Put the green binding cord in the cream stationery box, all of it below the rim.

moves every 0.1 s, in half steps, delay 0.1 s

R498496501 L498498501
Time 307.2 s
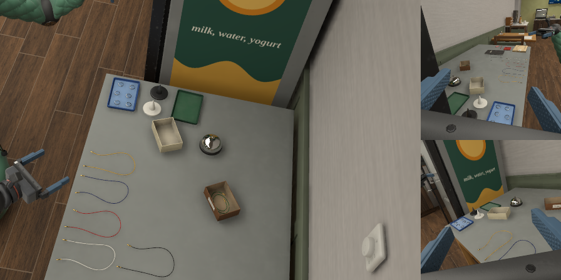C552 R453871494572507569569502428110e350974464 L492858673522508403406527480110e403951743

R498492501 L498492501
R498480501e502482499 L499480502e503484497
R496464501e502466501 L497464503e501468498
R496448501e504452499 L496448501e503454497
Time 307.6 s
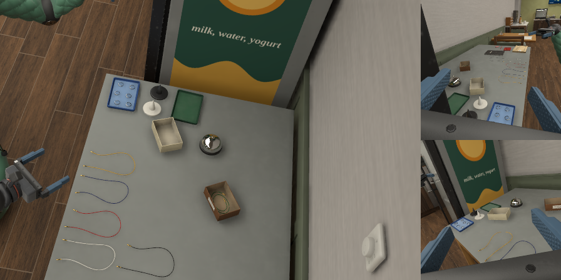C552 R453867494572507569569502428110e350970464 L493854673522508403406527480110e404947743

R497444503e506450494 L496444501e506450498
R499448502e506452494 L499448502e506454498
R498452501e506456498 L499454502e503458497
R498454501e504458501 L498456501e501458496
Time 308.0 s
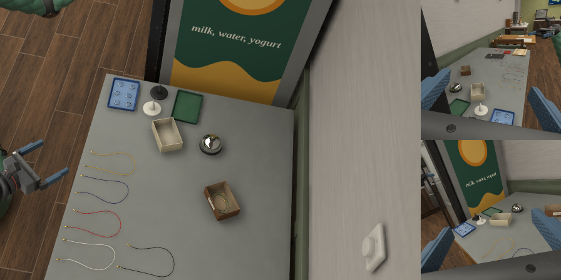C552 R453855494572507569569502428110e351960463 L493842673522508403406527480110e404937744

R498454501e502458501 L496456501e501458496
R499458502e501458502 L496458501e501460496
R496468501e495464510 L499468502e496466495
R496484501 L499484502
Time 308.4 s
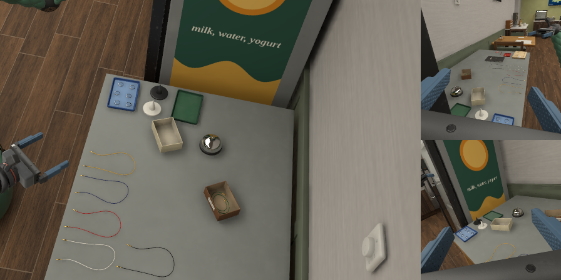C552 R453849494572507569569502428110e350952464 L492836673522508403406527480110e404929744

hold
L498500501
hold
hold
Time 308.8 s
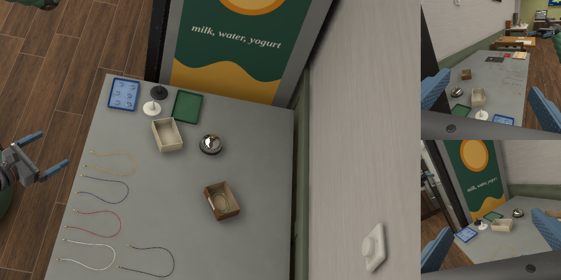C552 R453848494572507569569502428110e350951464 L493836673522508403406527480110e403929743

R509500503499502502500
R525508505497504505500
R551518510497510509500
R575528513496514514500
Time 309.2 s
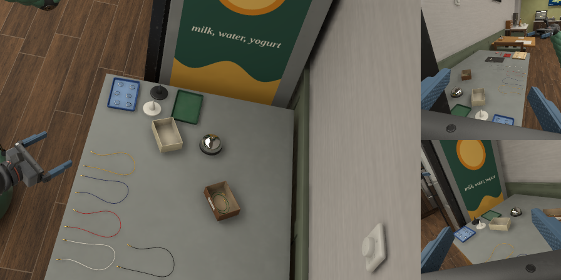C552 R459850495574511567567503426110e351950462 L492835673522508403406527480110e403929743

R592536514493516517500e533472478
R600540514493518519500e543468477
R603540515493518519500e550468479
R605542516491520519500e556464479
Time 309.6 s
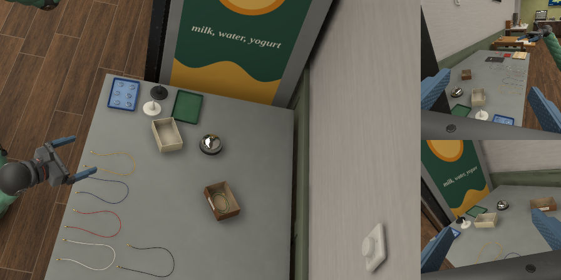C552 R480859497579523557557508418110e358944458 L493836673522508403406527481110e403929743

R605540516491520519500e565464487
R601538515491520519500e569466494
R600540514493520519500e575468500
R603540515493520519500e582470509
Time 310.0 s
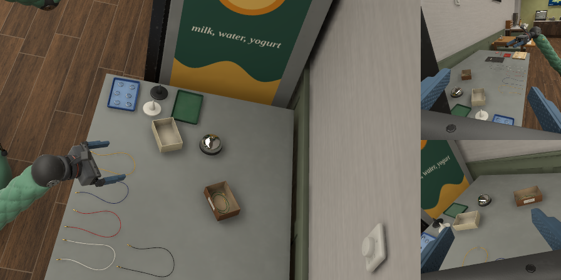C552 R502868500581538544544510411110e371937456 L493835673522508403406527480110e403928744

R600540514491518519500e585474518
R603538515491518519500
R601538515493520519500
R601538515493520519500
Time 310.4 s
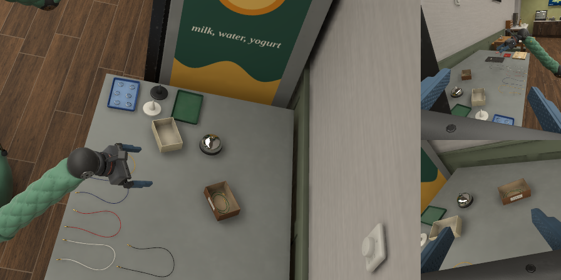C552 R527878504580553530529511405110e388931459 L493835673522508403406527481110e403928744

R601540515491520519500e594474547
R600540514491520519500e595474553
R601540515492518521500e595472559
R600538514493518519500
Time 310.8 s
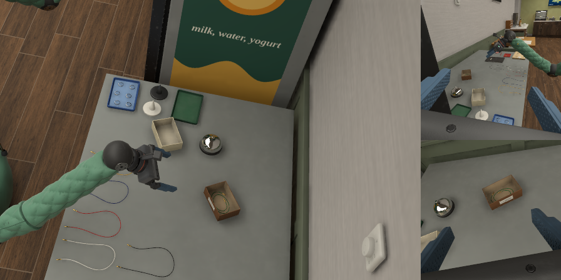C552 R545887506575564518516509402110e406926468 L493836673522508403406527480110e403929744

R597542517493518519500
R594548515491520519500
R589554513491520519500
R586558514493518519500e574456557
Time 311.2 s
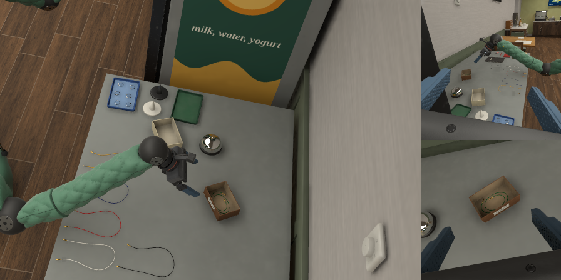C552 R566897509566575505502505400110e422918480 L493835674522508403406527480110e403928744

R577558512493516517500e564446539
R567550509494516514500e559434524
R548536506497512509500e546448522
R530520503498508507500e533470528
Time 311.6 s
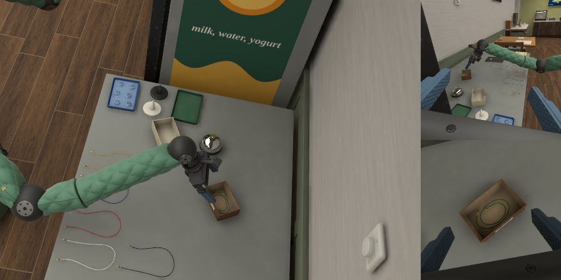C552 R580909511558581495491501400110e433907484 L493836674522508403406527480110e403928744

R513508502
R502500501
hold
hold
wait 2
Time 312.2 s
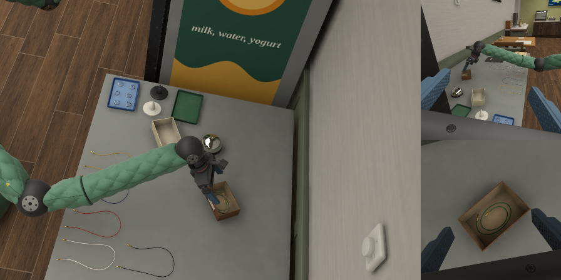C552 R582910511557582494490500401110e435906486 L492835674522508403406527480110e403928744

R496494499
hold
hold
hold
R501500496501500504460
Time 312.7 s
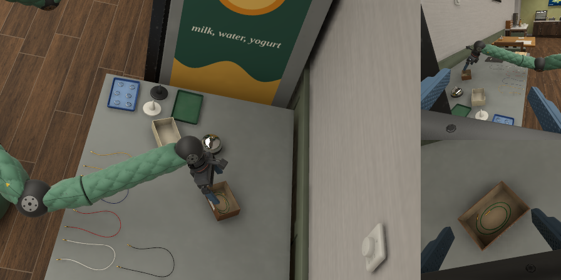C552 R582910511557582494490500401110e434906486 L493835674522508403406527480110e403928744

R504504493500502508460
R509508489502506514460
R512512486503508518460e538456528
R514516483504508522460e541442525
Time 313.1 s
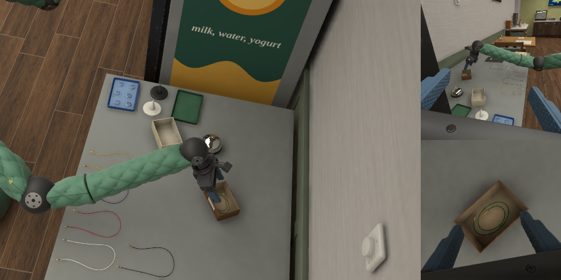C552 R584912509548587494486500401066e439901488 L493835674522508403406527480110e403928744

R513516481503508522460e543442533
R513514481503508524480e549446552
R514514483505508524500e550444560
R512514484505508524500e549440565
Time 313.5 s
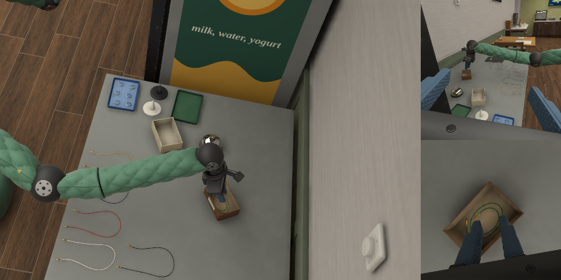C552 R588917505533594494480501402024e446890494 L493835674522508403406527480110e403928744

R512516484503506522500
R509522487501506518500
R503532491502504512500
R499542496
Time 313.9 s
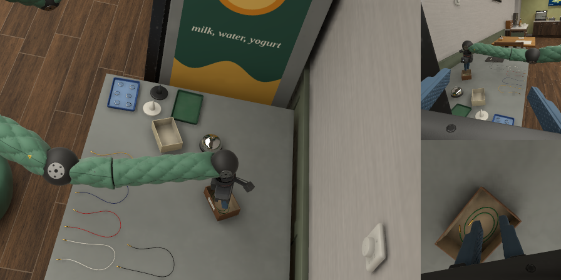C552 R590922503519598495477500403024e453881503 L493835674522508403406527480110e403928744

R497548497501502502500
R495542497
R496532499 L498496499
R496520499
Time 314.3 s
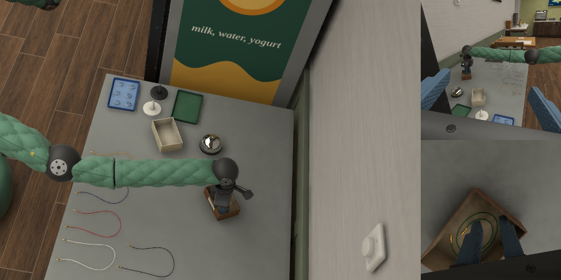C552 R590932502518598495476500403024e453883505 L493835674522508403406527480110e403928744

R496508501
R496500501
R496498501
hold
hold
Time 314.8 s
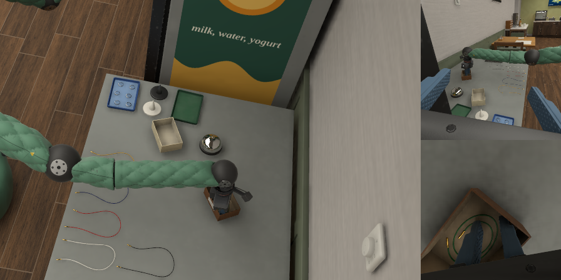C552 R591933502518598495476500403024e453884505 L492835674522508403406527480110e403928744

R496500499
R496502499500500500497
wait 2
R496502499500500500497
hold
